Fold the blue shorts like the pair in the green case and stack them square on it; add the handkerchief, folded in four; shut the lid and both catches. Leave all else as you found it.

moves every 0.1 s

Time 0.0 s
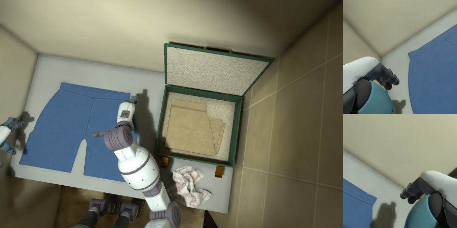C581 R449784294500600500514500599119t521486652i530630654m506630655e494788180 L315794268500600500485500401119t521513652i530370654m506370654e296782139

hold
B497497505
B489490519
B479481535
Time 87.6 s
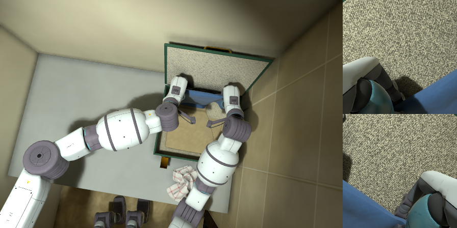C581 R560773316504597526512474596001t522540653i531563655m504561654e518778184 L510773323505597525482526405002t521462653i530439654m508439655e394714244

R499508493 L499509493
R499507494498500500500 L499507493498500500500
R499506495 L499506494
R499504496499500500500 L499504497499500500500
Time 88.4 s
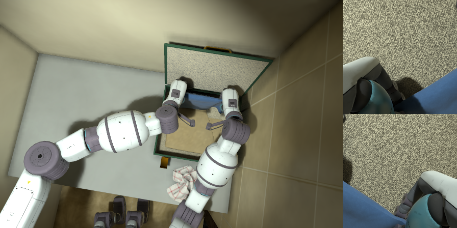C581 R559776313503597523512477597001t522540653i531563655m504561654e518780182 L509776320505597522482523404002t521462653i530439654m508439655e393716243

hold
hold
hold
hold
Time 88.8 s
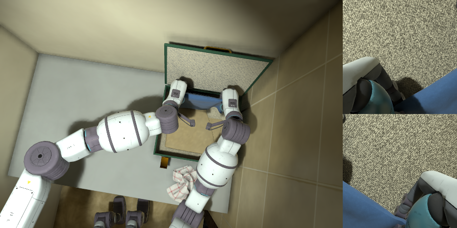C581 R559776313503597523512477597001t522540653i531563655m504561654e518780182 L509776320505597522482523404002t521462653i530439654m508439655e393716243

hold
hold
hold
hold
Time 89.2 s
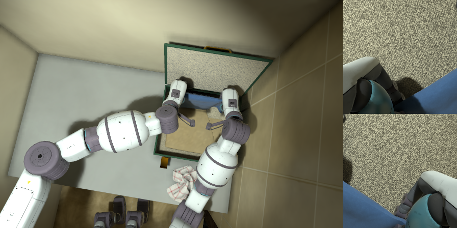C581 R559776313503597523512477597001t522540653i531563655m504561654e518780182 L509776320505597522482523404002t521462653i530439654m508439655e393716243

hold
hold
hold
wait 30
L500499500
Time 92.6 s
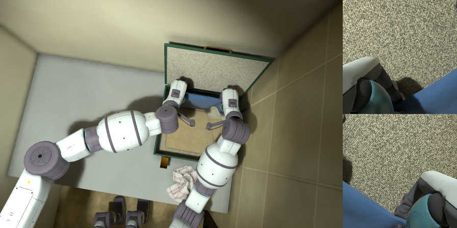C581 R559776313503597523512477597001t522540653i531563655m504561654e518780182 L509776320505597522482523404002t521462653i530439654m508439655e393716243

R500497500 L500497500
R500494500 L500494501
R500490500499499500500 L500490501
R500488501 L500488501
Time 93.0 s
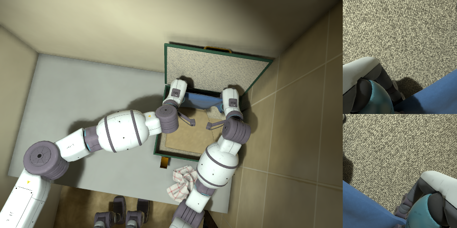C581 R559775313503597523512477597001t522540653i531563655m504561654e519779183 L510775320505597522482523404002t521462653i530439654m508439655e393715244

R500487501 L500487502499500501500e500489503
R500487501 L500487502e500489503
R501487501 L500486501e499491502
R501486502 L500487501e499493502
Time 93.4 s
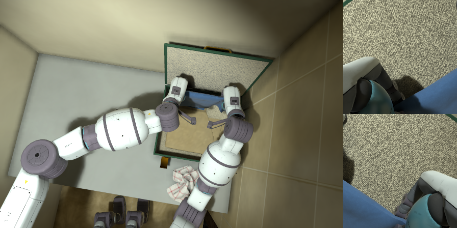C581 R559769313503597522511478597001t522540653i531563655m504561654e520777185 L509769321504598522482522404002t521462653i530439654m508439655e393712245

R500486501 L500486502e499493502
R500487501499500501500 L500487502e500493501
R500487502 L500487502
R500486502499500500500 L500486502
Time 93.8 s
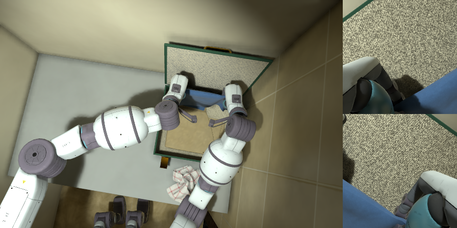C581 R560763314502598522511478597001t522540653i531563655m504561654e522775188 L510763322504598522482522404002t521462653i530439654m508439655e393708245

R500489501 L500488501499500500500
R501489502499500500500 L500489501498500500500
R501495501497500500500 L500495500497501501500
R500504499495500501500 L500504499496501501500
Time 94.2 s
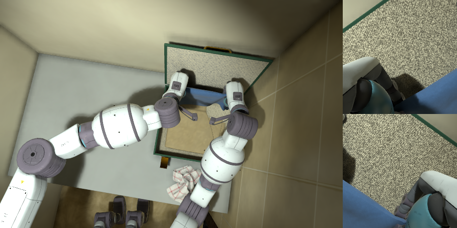C581 R560759315502598519511481598001t522540653i531563655m504561654e523772191 L510759322503598519482519404002t521462653i530439654m508439655e394706246

R500510497495500501500e498500502 L500510497495500501500
R499511496496500501500 L499511496496500501500
R498509494497500500500 L499509494497500500500
R498507491498500500500 L498508491497500500500
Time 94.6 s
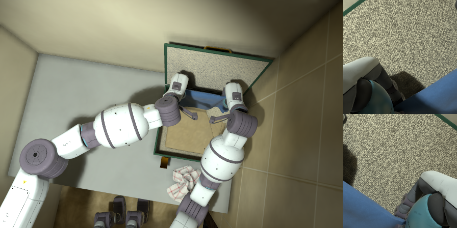C581 R559764313501599513511487598001t522540653i531563655m504561654e523772191 L509764321502599513481513403002t521462653i530439654m508439655e394708245

R498505489498500500500 L498506489
R499505488498500500500 L498505488498500501500
R499505488498500500500 L498505489e496500501
R499505489 L498505489498500500500
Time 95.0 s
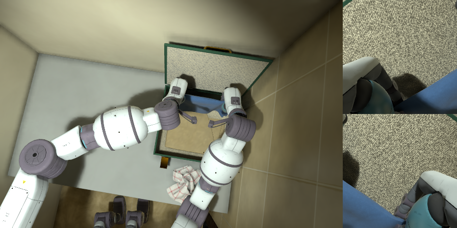C581 R559766308502599510511489599001t522540653i531563655m504561654e523775187 L509766316502599510481510402002t521462653i530440654m508439655e393710245

R498506490498500501500 L498506490
R498508491 L498507491498500501500
R499509493 L499509493499500501500
R500510495 L500510495500500500500
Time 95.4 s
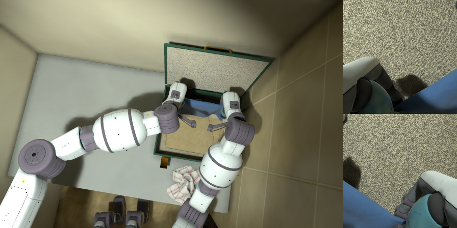C581 R558770304501600509512491599001t522540653i531563655m504561654e523777184 L508770312501600509481509402002t521462653i530440654m508439655e392712245

R500509497501500500500 L499510497501500500500
R499507499 L499507499
R499504500
L500501500
